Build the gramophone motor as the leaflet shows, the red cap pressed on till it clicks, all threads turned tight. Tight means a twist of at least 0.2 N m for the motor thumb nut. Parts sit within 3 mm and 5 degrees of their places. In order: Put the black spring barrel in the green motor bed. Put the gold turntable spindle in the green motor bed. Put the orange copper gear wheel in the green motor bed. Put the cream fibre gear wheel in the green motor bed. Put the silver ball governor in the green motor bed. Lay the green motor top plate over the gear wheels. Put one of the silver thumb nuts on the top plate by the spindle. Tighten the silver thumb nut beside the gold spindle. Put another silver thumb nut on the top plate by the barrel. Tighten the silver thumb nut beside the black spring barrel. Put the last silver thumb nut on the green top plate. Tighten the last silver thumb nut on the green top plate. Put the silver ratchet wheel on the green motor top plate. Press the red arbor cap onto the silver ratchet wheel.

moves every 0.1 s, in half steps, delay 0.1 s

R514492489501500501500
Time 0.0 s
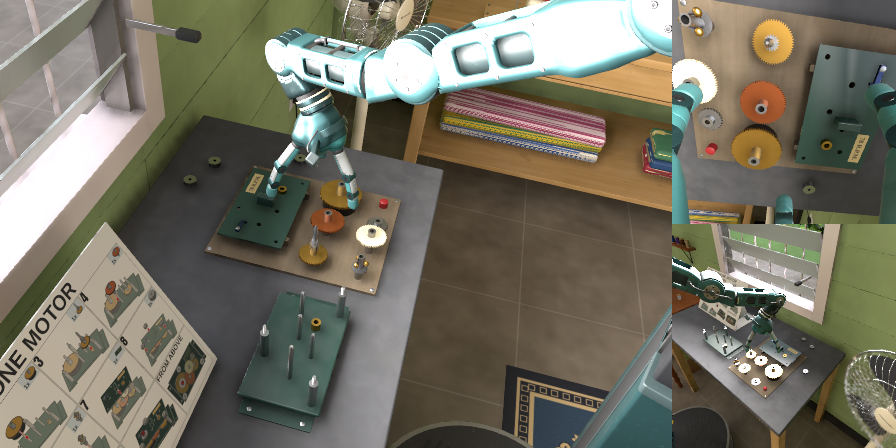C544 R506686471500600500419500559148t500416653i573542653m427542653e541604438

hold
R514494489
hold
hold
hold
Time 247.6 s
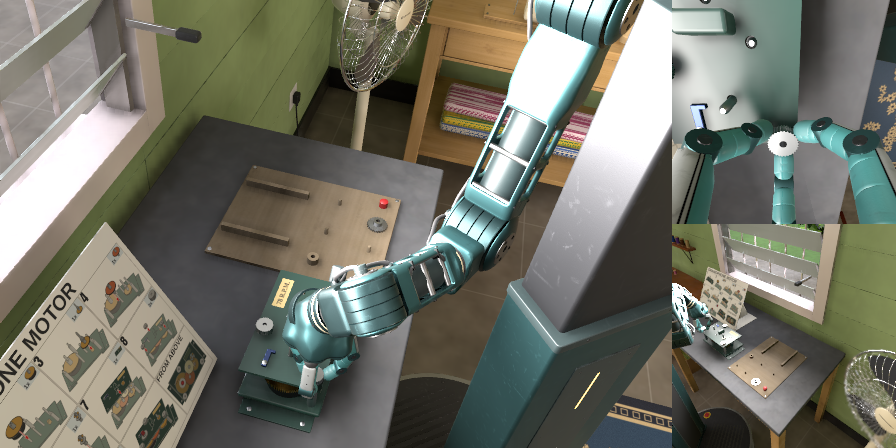C544 R509694374500600500577500436023t500479653i517510652m483510652e569653413

R503500501500388500500t500497500i503502500m497502500
R503502501498390501500i502501500m498501500
R503502501499398503500t500504500i499499501m501499501
R503502501499436503500t500506500i497498501m503498501
R503502501498484501500
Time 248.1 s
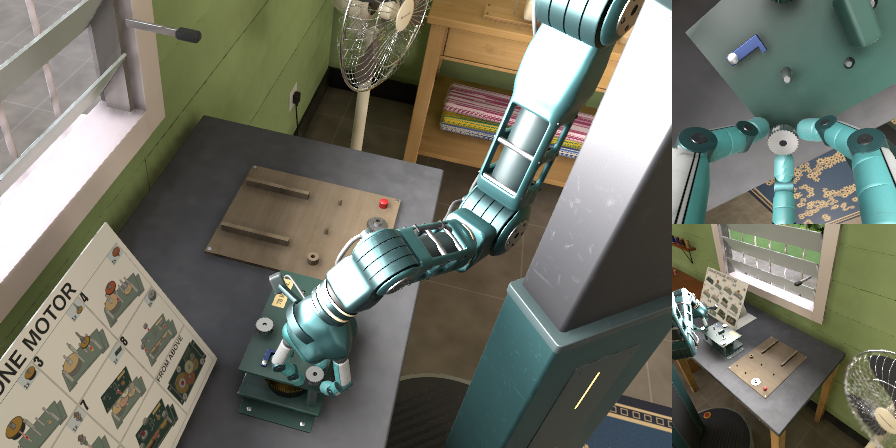C544 R509694374501600501595499531028t500477653i519511652m481511652e576656424

R504504501498542501500t500503499i497498499m503498499
R504504501500588500500t500506497i493496496m507496496
R504502501500608500500t500508496i491495495m509495495
R504500501500610500500t500507496i493496496m507496496
R504500501500610500500t500508496i492495496m508495496
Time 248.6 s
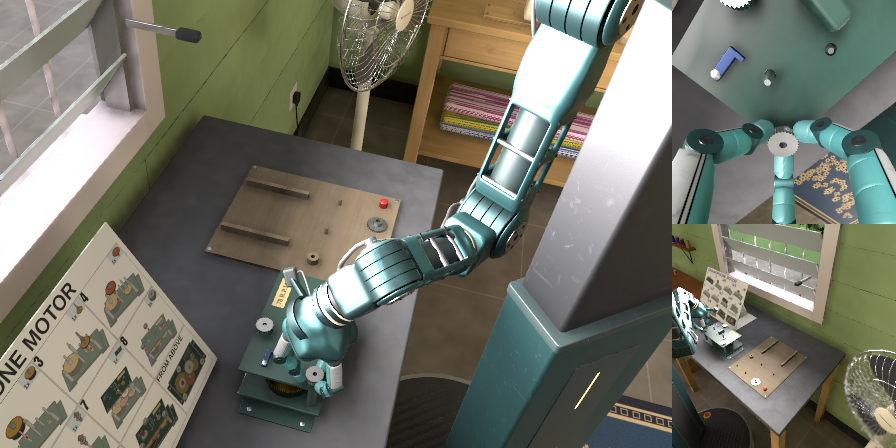C544 R509695374500600500599500487020t500481653i516509652m484509652e574655420

R503500501502604499500t500507497i494496497m507496497
R503498501502566499500t500502499i498499499m502499499
R504496501502516499500t500499500i501500500m499500500
R504498501500456500500t500498500i501501500m499501500
R504498501500412500500t500498500i502501500m498501500
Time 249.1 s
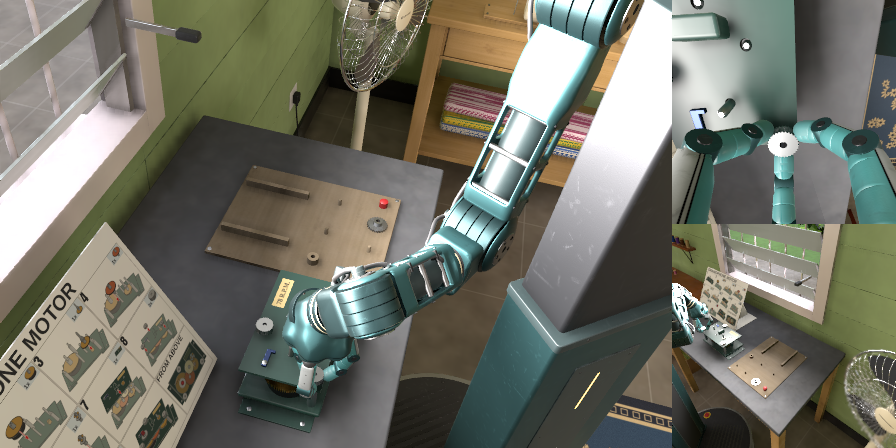C544 R509694374500600500569500427022t500480652i516509652m484509652e568652412

R505500503500392500500t500498500i502501500m498501500
R503502501498388501500t500497500i502501500m497502500
R503502501498390501500m498501500
R503502501499398503500t500503500i499499501m501499501
R503502501499436503500t500505500i497498501m503498501
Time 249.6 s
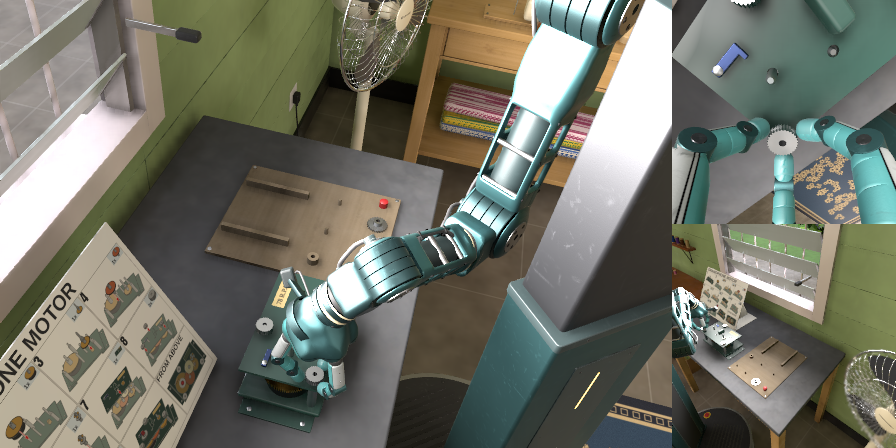C544 R509694374501600501599499512029t500476652i519511652m481511652e575656422

R503502501498484501500t500505500
R504502501498542501500t500503499i496498498m504498498
R504504501500588500500t500507497i491495495m509495495
R504502499500606500500t500510495i488493493m512493493
R502500499500610500500t500510495
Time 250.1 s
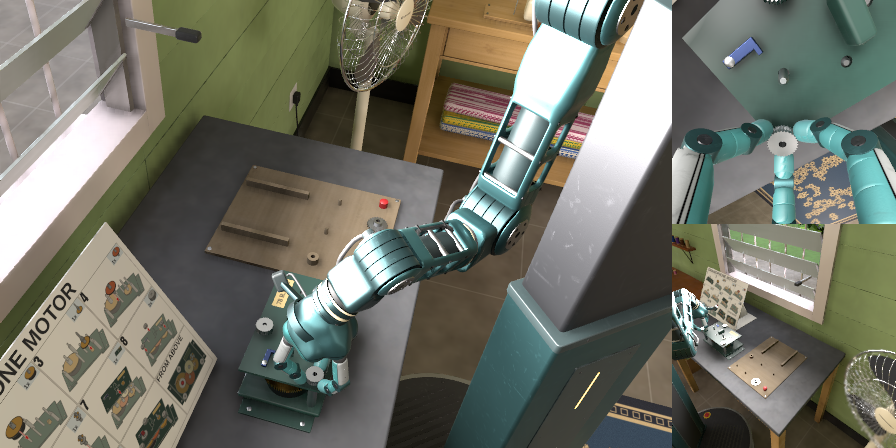C544 R509694375500600500600500508021t500480652i515509652m484509652e576656422

R502500499500612500500t500512494i486492492m513492492
R503500501502604499500t500509496i489493495m511494495
R503498501502566499500t500503499i496498498m504498498
Rt500499500i501500500m499500500
R504498501t500498500i501501500m499501500
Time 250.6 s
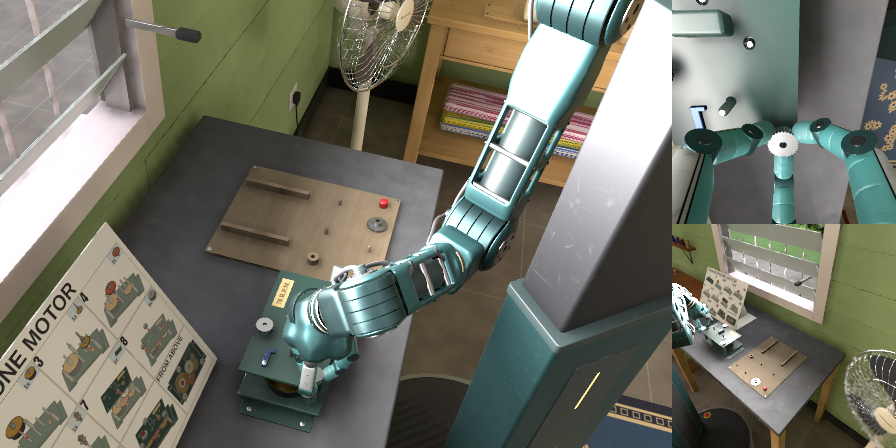C544 R509695374500600500568500427020t500481652i515509652m484509651e568652412

Rt500498500i501501500m498501500
Rt500497500i502501500m498501500
hold
R502500499500492500500i502501500
R502500499500454500500t500499500i503501500m498501500
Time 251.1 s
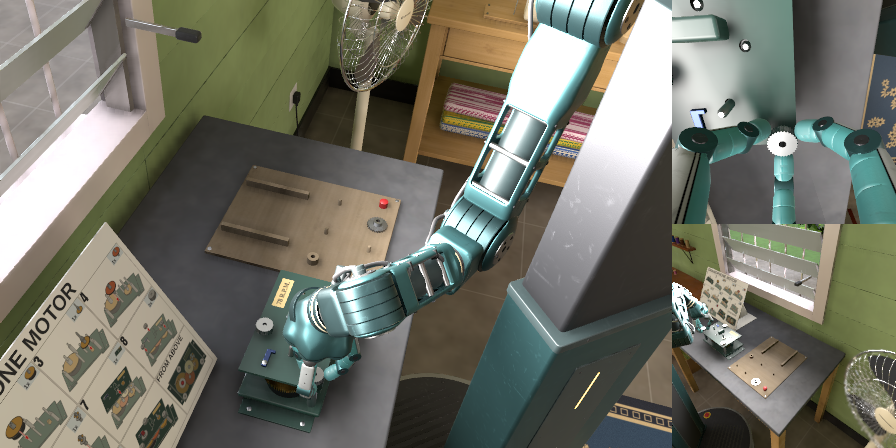C544 R509694374500600500567500426026t500477652i518510652m482511652e567652411

R503500501500412500500
R504500505501394502500t500499500m498501500
R504500505499390503500i502501501m498501501
R503502503498390501500
R502502499498396501500t500502500i499499500m501499500
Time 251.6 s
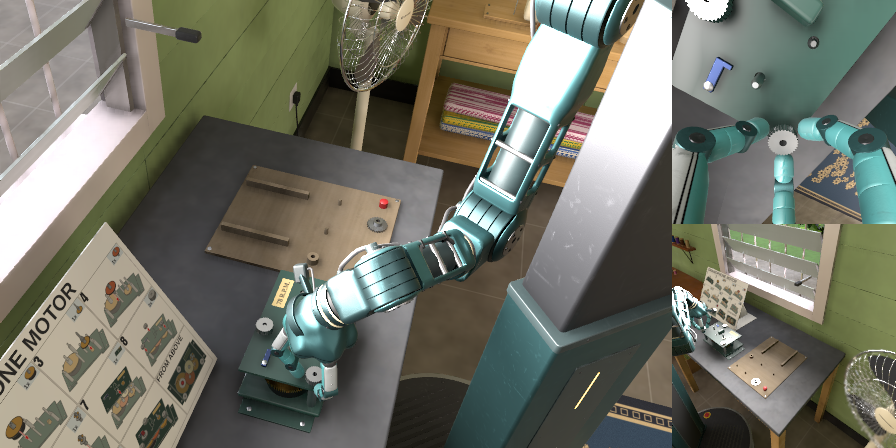C544 R509694375501600501600499502031t500476652i521512652m479512652e575656422

R502502499499436503500t500504500i496497500m504498500
R503502501499484503500m504497500
R504504501500542500500t500504500i496498500m504498500
R504502501499588498500i497498499m503498499
R502502499500608500500t500509496i489493494m511493494
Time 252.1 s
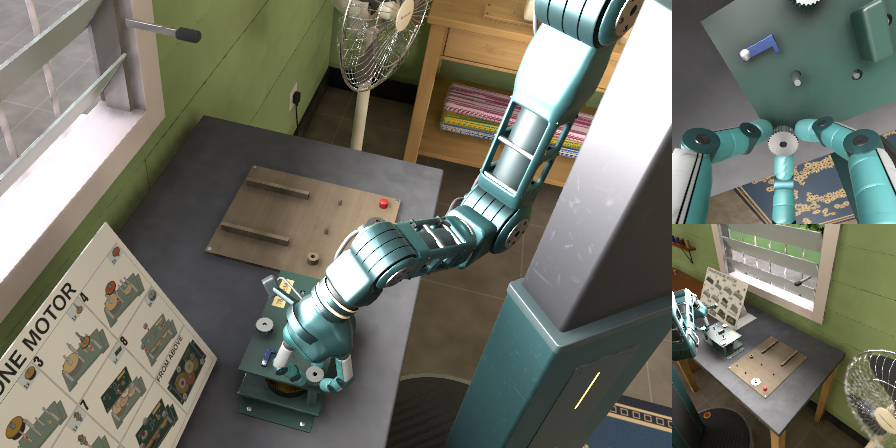C544 R509694375500600500596500527024t500480652i517510653m482510653e576656424

R502502499500612500500t500515493i481489489m519489489
R502500499500612500500t500515492i481489488m519489488
R502498499503602501500t500511495i487492493m514492493
R502498499503564501500t500503499i496497498m504498498
R503496501500516500500t500499500i501500500m499501500
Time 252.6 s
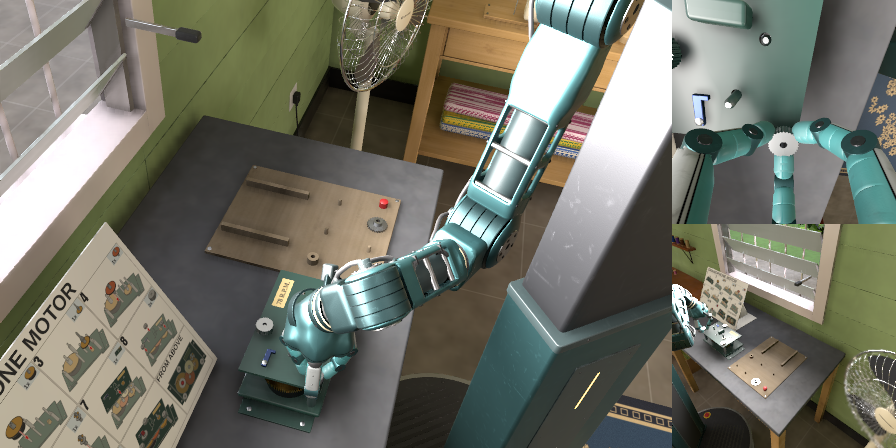C544 R509694375500600500575500433019t500482651i515509651m485509651e569653413

R503496501499458498500t500498500i501501500m498501500
R503498501500412500500t500498500i502501500m498501500
R504502501500392500500t500497500m498501500
R504502501500390500500i502501499m498501500
R503502503499390503500i502501500m498501500
